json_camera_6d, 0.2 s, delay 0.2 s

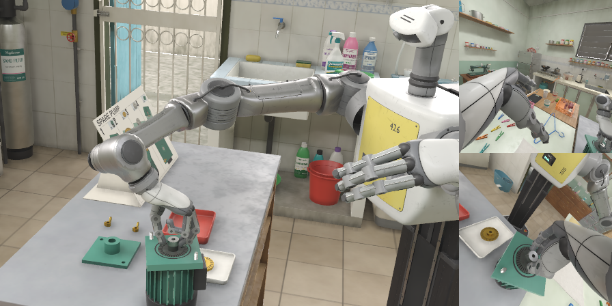R -126 190 1225, -8 92 38, 99 4 10, 27, tips 15 29 134, 25 72 136, 7 72 136, -11 44 71. L 198 40 808, -71 38 59, 66 10 74, 104, tips 9 10 133, 25 -112 135, 7 -113 135, -11 -113 131. Base. Camera 818, 6 -92 -38
{"right": {"position": [-0.126, 0.190, 1.225], "rotation": [-0.073, -0.381, 0.922, 0.994, 0.045, 0.098], "gripper": 0.027, "thumb": [0.015, 0.029, 0.134], "index": [0.025, 0.072, 0.136], "middle": [0.007, 0.072, 0.136], "ring": [-0.011, 0.044, 0.071]}, "left": {"position": [0.198, 0.040, 0.808], "rotation": [-0.229, -0.918, 0.324, 0.665, 0.096, 0.741], "gripper": 0.104, "thumb": [0.009, 0.010, 0.133], "index": [0.025, -0.112, 0.135], "middle": [0.007, -0.113, 0.135], "ring": [-0.011, -0.113, 0.131]}, "base": [0.000, 0.000, 0.000]}

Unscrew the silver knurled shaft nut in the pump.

{"right": {"position": [-0.124, 0.187, 1.225], "rotation": [0.152, -0.366, 0.918, 0.987, 0.113, -0.119], "gripper": 0.027, "thumb": [0.015, 0.029, 0.134], "index": [0.025, 0.072, 0.136], "middle": [0.007, 0.072, 0.136], "ring": [-0.011, 0.043, 0.071]}, "left": {"position": [0.199, 0.040, 0.808], "rotation": [-0.229, -0.918, 0.323, 0.664, 0.095, 0.742], "gripper": 0.104, "thumb": [0.009, 0.010, 0.133], "index": [0.025, -0.112, 0.135], "middle": [0.007, -0.113, 0.135], "ring": [-0.011, -0.113, 0.131]}, "base": [0.000, 0.000, 0.000]}
